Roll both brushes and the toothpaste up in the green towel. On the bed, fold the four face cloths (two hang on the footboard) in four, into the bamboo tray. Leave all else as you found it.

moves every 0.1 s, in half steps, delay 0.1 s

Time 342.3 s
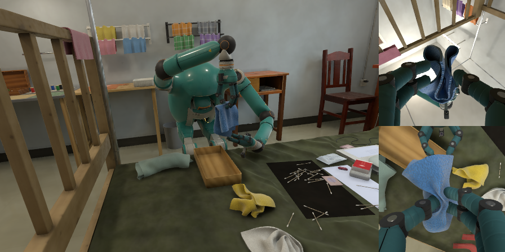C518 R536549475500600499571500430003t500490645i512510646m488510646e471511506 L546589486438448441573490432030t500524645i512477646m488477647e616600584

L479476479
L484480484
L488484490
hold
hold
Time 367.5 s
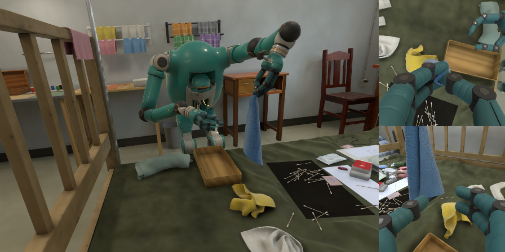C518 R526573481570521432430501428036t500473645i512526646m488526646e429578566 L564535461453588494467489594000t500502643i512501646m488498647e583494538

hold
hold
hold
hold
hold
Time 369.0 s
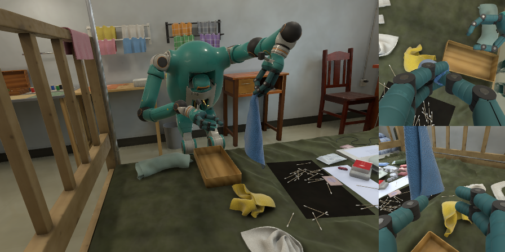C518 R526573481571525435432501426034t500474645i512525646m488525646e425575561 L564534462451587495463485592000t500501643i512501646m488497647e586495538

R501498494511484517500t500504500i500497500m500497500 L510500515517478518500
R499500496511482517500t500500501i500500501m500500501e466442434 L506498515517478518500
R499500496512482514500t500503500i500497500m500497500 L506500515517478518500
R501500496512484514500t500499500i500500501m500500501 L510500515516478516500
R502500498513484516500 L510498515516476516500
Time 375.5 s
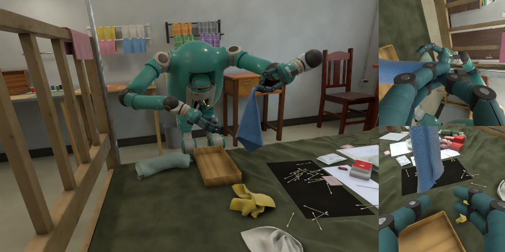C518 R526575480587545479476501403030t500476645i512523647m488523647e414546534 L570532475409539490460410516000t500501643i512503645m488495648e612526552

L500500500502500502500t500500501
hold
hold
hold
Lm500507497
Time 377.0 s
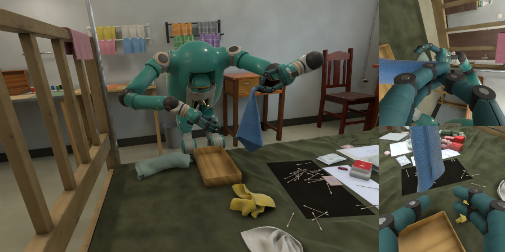C518 R526575480587545479476501403030t500476645i512523647m488523647e414546534 L570532475408538491461409515000t500500643i512502645m488495648e612526552

R505480503t500492500i500508500m500508500
R511458506500500498500t500485500i500515500m500515500
R524434509497500496500e503474481
R536420509497498494500e511472476
R543422506499498494500
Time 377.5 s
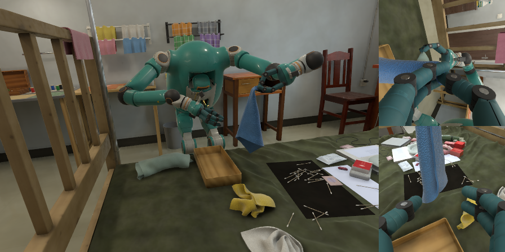C518 R531562481588543478476500403057t500462645i512537647m488537647e415541530 L570532475408538491461409515000t500500643i512502645m488495648e612526552

R547434503499498494500
R551452501499498492500
R556468496499500492500
R561486491499500492500
R565496486497500492500
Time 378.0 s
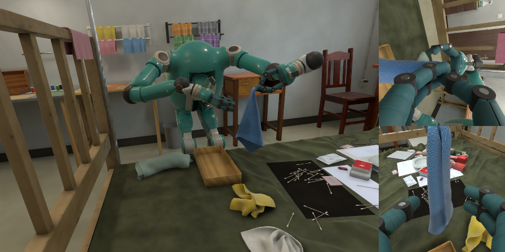C518 R545551481591537479477501403059t500461645i512538647m488538647e426541525 L570532475408538491461409515000t500500643i512502645m488495648e612526552

R564504485497500492500
R562504485497500492500
R551504487499500494500
R535504491
R518502495
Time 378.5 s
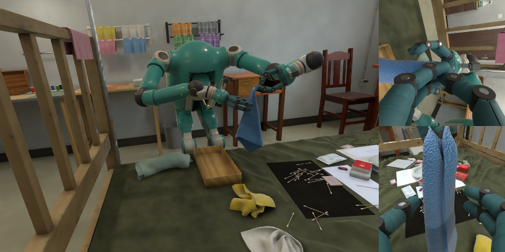C518 R560552477593532479478501403059t500461645i512538647m488538647e440545522 L570532475408538491461409515000t500500643i512502645m488495648e612526552

hold
hold
hold
hold
Rt500505500i500495500m500495500
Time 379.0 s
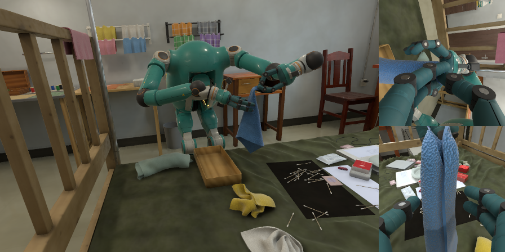C518 R561552477592532479477501403059t500461645i512538647m488538647e441545522 L570532475408538491461409515000t500500643i512502645m488495648e612526552

hold
Ri500495500m500495500
Rt500505500i500495500m500495500
Ri500495500m500495500
Rt500504500i500495500m500495500
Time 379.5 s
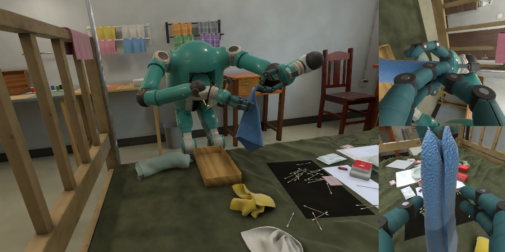C518 R561552477592532479477501403046t500468645i512531647m488531647e441545522 L570532475408538491461409515000t500500643i512502645m488495648e612526552

Rt500504500i500495500m500495500
Rt500504500i500495500m500495500
Rt500504500i500495500m500495500
Rt500504500i500495500m500495500
Rt500504500i500495500m500495500
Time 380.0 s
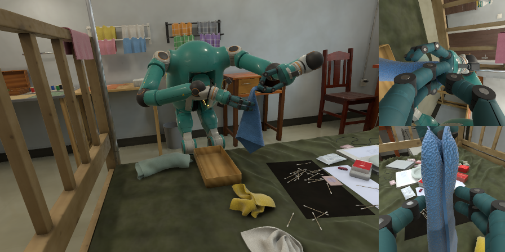C518 R561552477592532479477501403033t500474645i512524647m488524647e441545522 L570532475408538491461409515000t500500643i512502645m488495648e612526552

Rt500504500i500495500m500495500
Rt500504500i500495500m500495500
Rt500504500i500495500m500495500
Rt500504500i500495500m500495500
Rt500504501i500495500m500495500
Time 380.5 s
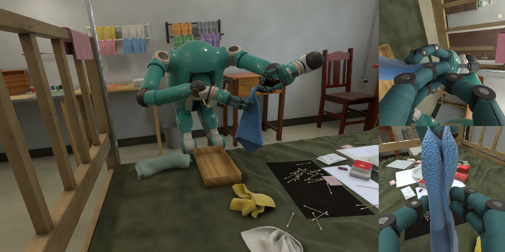C518 R561552477592532479477501403020t500480645i512517647m488517647e441545522 L570532475408538491461409515000t500500643i512502645m488495648e612526552

Rt500504501i500495500m500495500
Rt500505500i500495500m500494500
Rt500506500i500494500m500494500
Rt500506500i500494500m500494500
Rt500506500i500494500m500494500
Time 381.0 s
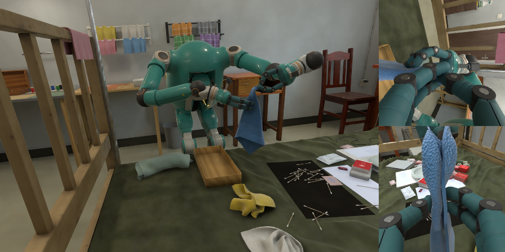C518 R561552477592532479477501403008t500485646i512511647m488510648e441545522 L570532475408538491461409515000t500500643i512502645m488495648e612526552

Rt500507499i500493499m500493499
Rt500503499i500492499m500492499
Ri500491498m500495498
Rt500506498i500496498m500495498
Rt500512495i500493496m500492496
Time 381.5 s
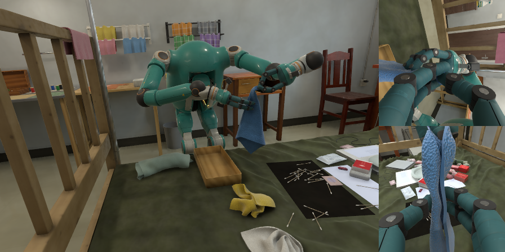C518 R561552477592532479477501403007t500484648i512507648m488509648e441545522 L570532475408538491461409515000t500500643i512502645m488495648e612526552

Rt500517494i500490495m500488495
Rt500519492i500487494m500485494
hold
hold
hold
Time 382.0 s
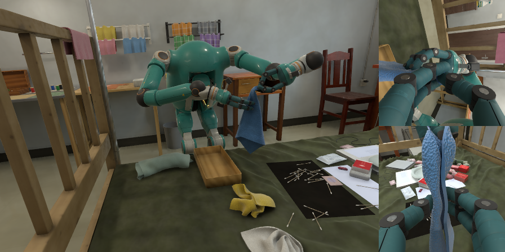C518 R561552477592532479477501403005t500486647i512508648m488508648e441545522 L570532475408538491461409515000t500500643i512502645m488495648e612526552

Rm500486493
hold
hold
hold
hold
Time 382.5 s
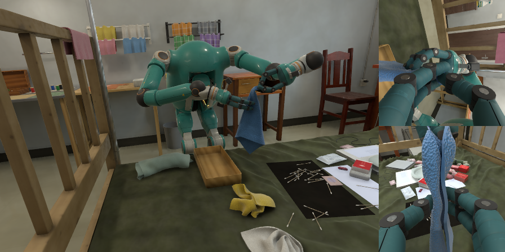C518 R561552477592532479477501403005t500486647i512508648m488508648e441545522 L570532475408538491461409515000t500500643i512502645m488495648e612526552

hold
hold
hold
R498500500 L510500503504498501500
R496500501 L523500505508496503500t500506502i500495501m500501498
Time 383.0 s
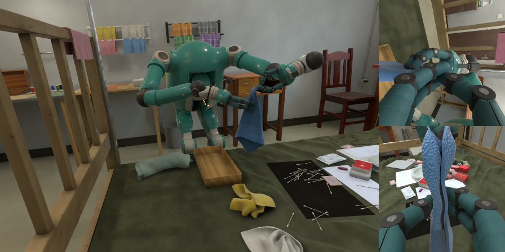C518 R561552477592532479477501403005t500486647i512508648m488508648e441545522 L570532475408538491461409515000t500500643i512502645m488495648e612526552

R492498501 L538500509513494504500t500520504i500482503m500487500
R488496504500498498500m500486494 L546500511517494506500t500531503i500469502m500474499
R486494504 L540500514519494507500t500536503i500462502
R484494504500498500500 L529500516518492510500t500542505i500457504m500479498
R478494503500496502500 L521498519510492513500t500547507i500451506m500489499e526522526
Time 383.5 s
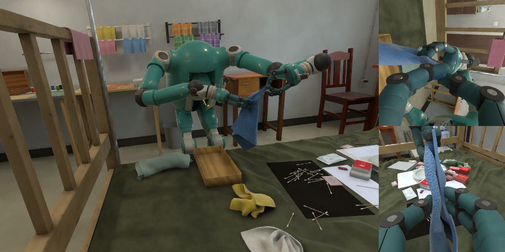C518 R558549478593530480479500402005t500486647i512508648m488508648e438544522 L579533478406534491466406498001t500504636i512502638m488470647e615526555

R475488506500496502500e473484498 L515500520500494516500t500552507i500445506e527532532
R473472508500496498500 L507508519497494519500t500533502i500465501m500499500
R475460508500494498500 L501514520497494519500t500499501i500497500
R475452508500494498500 L501516520497494519500t500487501i500510501
R473444510500494498500 L501520520497494519500t500486501i500512501
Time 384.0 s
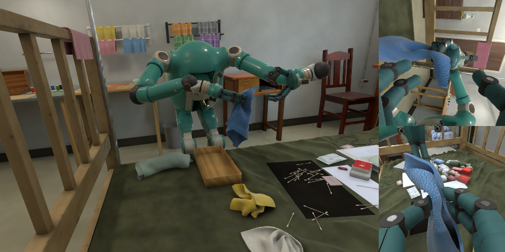C518 R552543480594530483482501402004t500486647i512507647m488508648e432541522 L581534483403520486480402497071t500548645i512454646m488464647e620534562

R473442512500494498500 L499522518497496519500
R471440510500496498500 L497522519499496518500
R473440510500496498500 L496522517498494516500
R475440510500494498500 L496520515496494517500
R477442509500494498500 L496520513497496519500
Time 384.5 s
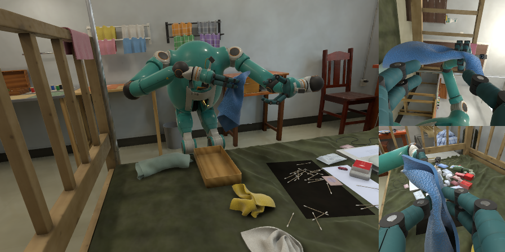C518 R545527482595528487486501401004t500486647i512507647m488508648e426534521 L580540488402504480496400499056t500537646i512464646m488464647e620547571

R479444509500494498500 L494518511497496519500i500501500
R481446509500494498500e487470496 L493518509496496517500
R481448509500494498500 L491516509496496517500
R481450507 L489516510496498517500
R483452507500494500500 L487516510496498517500
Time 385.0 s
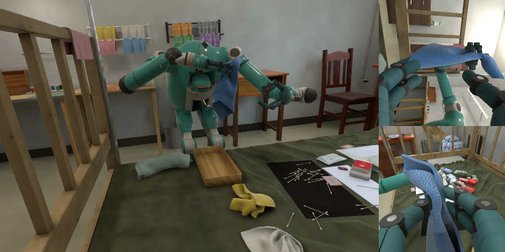C518 R539512485596527492491501400004t500486647i512507647m488508648e422527520 L578544491404487477513401503056t500537646i512464646m488464647e616555576

R485446508500494498500 L487514510496496517500
R485446508500494498500 L483516511496496517500
R485448508500494498500 L483514509494498517500
R485448508500494498500 L481516507494498515500
R487446508500494498500 L479514507496496517500
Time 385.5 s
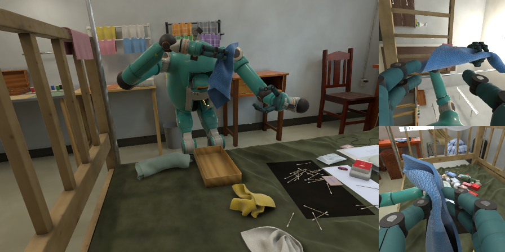C518 R534497487597525497497500400004t500486647i512507647m488508648e421520518 L574548493408470475529405508056t500537646i512464646m488464647e609564580

R487448508 L479514509496496517500
R489450508500496498500 L481514507496498515500
R491456505500494498500 L482510505498498512500
R494468503 L484508504497498510500
R497478505 L488506504
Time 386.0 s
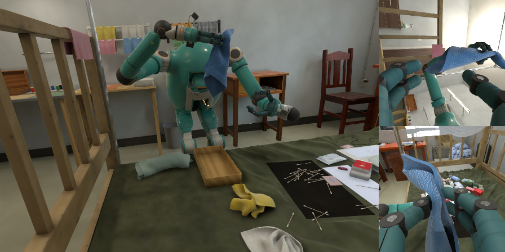C518 R532485489597524501501500400004t500486647i512507647m488507648e422515517 L569550495413458474540409511056t500537646i512464646m488464647e603569582

R498490502 L494504501498500502500
R500496500
hold
hold
hold
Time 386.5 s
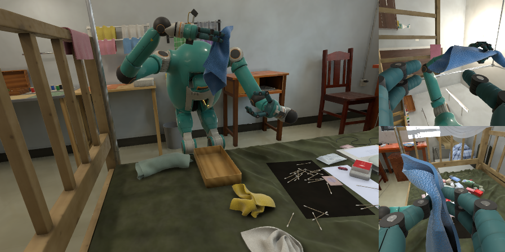C518 R532483489597524501501500400004t500486647i512507647m488507648e423514517 L568551495414456474542410513056t500537646i512464646m488464647e601570582

hold
hold
hold
hold
hold
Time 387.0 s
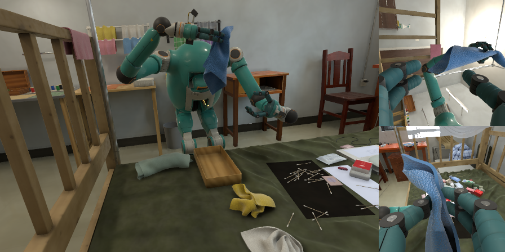C518 R532483489597524501501500400004t500486647i512507647m488507648e423514517 L568551495414456474542410513056t500537646i512464646m488464647e601570582

hold
hold
hold
hold
hold
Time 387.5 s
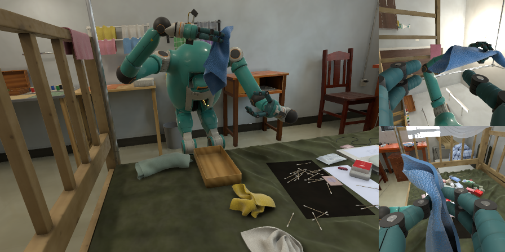C518 R532483489597524501501500400004t500486647i512507647m488507648e423514517 L568551495414456474542410513056t500537646i512464646m488464647e601570582

hold
hold
R500498498500504500500 L498500500
R501498494500510500500 L496500501500498502500
R502498488500520502500 L494500501500494502500
R504498483500526502500 L494500501500492502500
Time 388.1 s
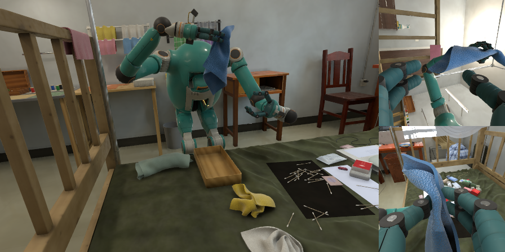C518 R532483488597525494493501400004t500486647i512507647m488508648e421512517 L568551495415456473542410513056t500537646i512464646m488464647e600571584

R503498481500528500500 L494500501498492502500
R501498482500528500500e481472507 L494500501498492502500
R501498482500528500500e488470504 L494502501500492502500
R503498481500528500500e492474503 L494500501500492502500
R503498481500528500500 L492498501498492502500
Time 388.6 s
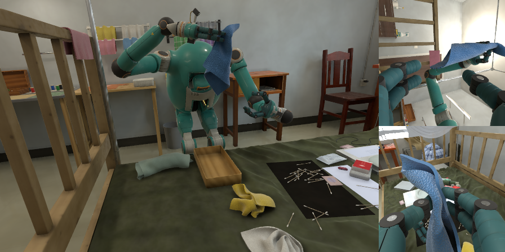C518 R533483482591526469468500405004t500486647i512507647m488508648e417505518 L566551495418454467543411517056t500537646i512464646m488464647e598574587

R503498481502528502500 L492500501498492502500
R503500481502528502500 L492504501500494502500
R506496483500528500500 L494500501498494502500
R506498483500528500500 L492500501498492502500
R503498481500528500500 L492500501500492502500
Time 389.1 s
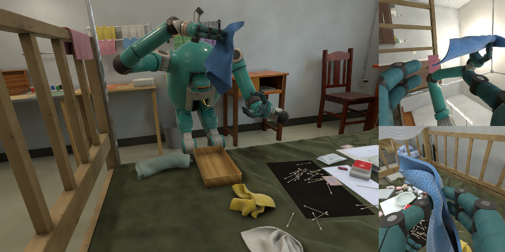C518 R534482476580527447444501417004t500487647i512507648m488508648e422502516 L564551495421452462543412521056t500537646i512464646m488464647e595577591

R503498481500528502500 L492502501500492502500
R503498481502530502500 L494500501498492502500
R504498483502528500500 L494500501498494502500
R504498485500524500500 L494500501500494500500
R502498488500518500500 L496500501500496500500
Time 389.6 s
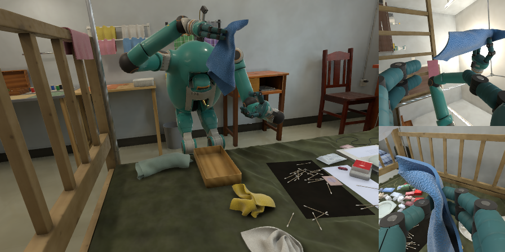C518 R534482471564528429426501433004t500487646i512508648m488509648e431501513 L562551495425451457543413524056t500537646i512464646m488464647e592579594

R503498492500512500500e518488495 L496500501500498502500
L498500498500498502500
hold
hold
hold
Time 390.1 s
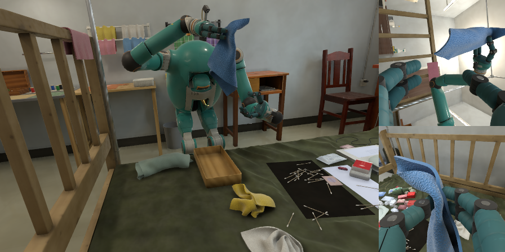C518 R534482470560528425422501437004t500487646i512508648m488509648e433500512 L562551495426450456543413525056t500537646i512464646m488464647e591579594

hold
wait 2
L492498499498498500500t500495500i500505500m500505500
L481496495498494500500t500497500i500502500m500502500
L468494490498490502500t500497500i500503500m500503500
L460492488499488504500t500497500i500502500m500502500
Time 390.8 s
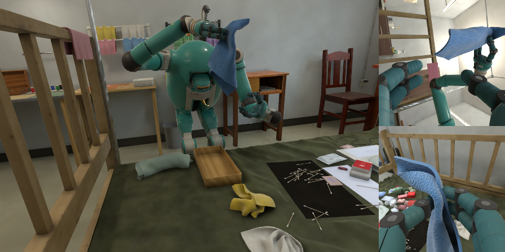C518 R534482470560528425422500437004t500487646i512508648m488509648e433500512 L559550494427449454543414527050t500534646i512467646m488467647e587580595

L458488486497488505500t500495499i500504499m500504499
L459484484497488505500t500498500i500501500m500501500
L463482483497486505500t500501500m500501500
L467480483497486505500t500502500
L471480482498488502500t500501500
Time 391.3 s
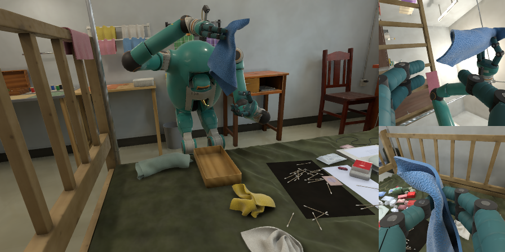C518 R534482470560528425422500437004t500487646i512508648m488509648e433500512 L549546490436445447543417535046t500531645i512469646m488469646e576582595

L473476482498492502500
L475472479498492502500
L477470479498492502500
L481470481498494502500
L483470482498494502500
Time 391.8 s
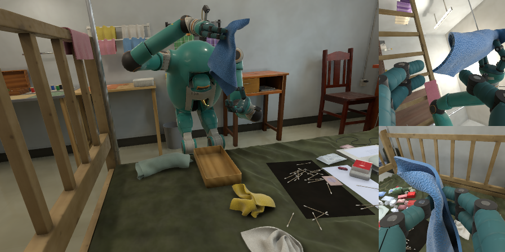C518 R534482470560528425422500437004t500487646i512508648m488509648e433500512 L542539484441442443542418540046t500532645i512469646m488469646e570581591

L488478488
L495484491500496500500
hold
L500498498
hold
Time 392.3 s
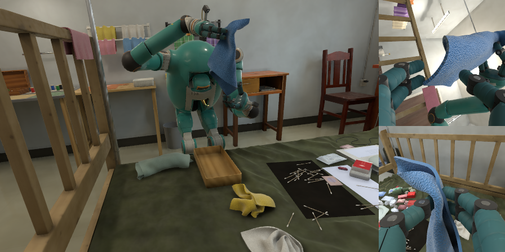C518 R534482470561528425422500437004t500487646i512508648m488509648e433500512 L540534482443442442541419542046t500532645i512469646m488469646e569580589

hold
Lt500496500i500504500m500504500
Lt500495500i500505500m500505500
hold
Lt500495500i500505500m500505500
Lt500495500i500505500m500504500
Lt500495500m500505500
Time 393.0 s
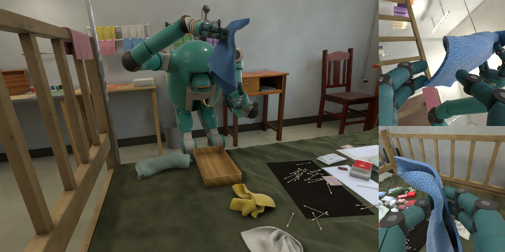C518 R534482470560528425422500437004t500487646i512508648m488509648e433500512 L540534482444442442541419542034t500526645i512474646m488475646e568580589

Lt500495500i500504500m500504500
Lt500495500i500504500m500504500
Lt500496500i500504500m500504500
Lt500496500i500504500m500504500
Lt500496500i500504500m500504500
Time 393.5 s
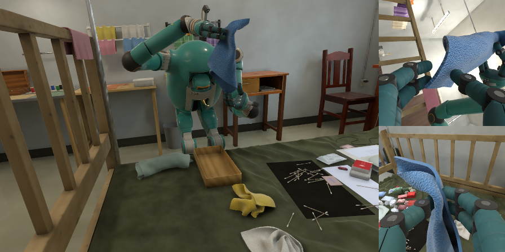C518 R534482470560528425422500437004t500487646i512508648m488509648e433500512 L540534482444442442541419542021t500519645i512480646m488481646e568580589

Lt500496500i500504500m500504500
Lt500496500i500504500m500504500
Lt500496500i500504500m500504500
Lt500496500i500504500m500504500
Lt500496500i500504500m500505500
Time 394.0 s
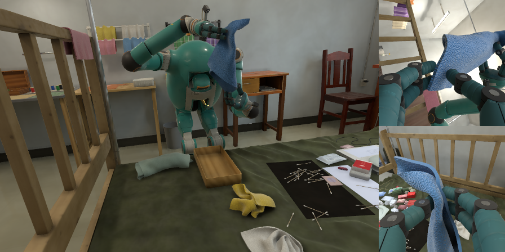C518 R534482470560528425422500437004t500487646i512508648m488509648e433500512 L540534482444442442541419542009t500513645i512486646m488487646e568580589

Lt500496500i500505500
Lt500496500i500505500m500505500
Lt500495500i500505500m500505500
Lt500495500i500505500m500505500
Lt500494500i500506500m500506500
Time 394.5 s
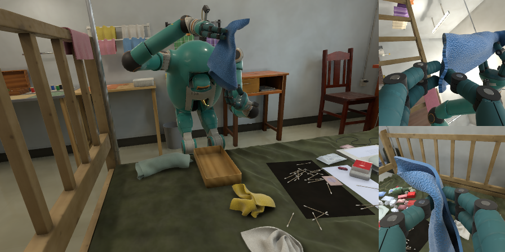C518 R534482470560528425422500437004t500487646i512508648m488509648e433500512 L540534482444442442541419542001t500509647i512491648m488491648e569580589

Lt500499499i500507499m500507499
Li500508498m500509498
Lt500492497i500505498m500506497
Lt500487496i500506497m500507497
Lt500484494i500508496m500509495
hold
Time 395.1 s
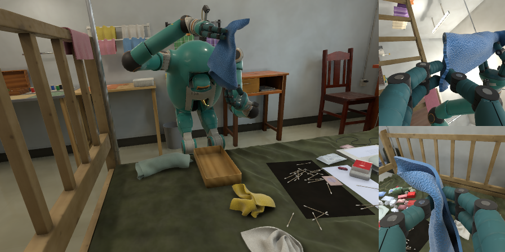C518 R534482470560528425422500437004t500487646i512508648m488509648e433500512 L540534482444442442541419542000t500509647i512493648m488492648e569580589

hold
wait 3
R497504496 L508496499503502495500e524504499
R497508490 L520494497507502491500e546504497
R496516484 L533490493512504486500
R493520481 L541486492517506481500
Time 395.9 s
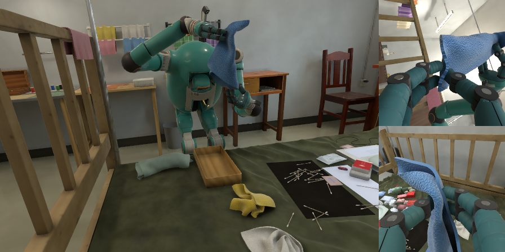C518 R534483468561528425422501437004t500487646i512508648m488509648e432501512 L544533481439448440537415537000t500509647i512493648m488492648e577580589

R491524477 L545484491521506479500
R491526477 L543486492519506479500
R491530479 L541486490519508477500
R491530479 L537488491519508477500
R491532479e487512506 L535488491519506479500
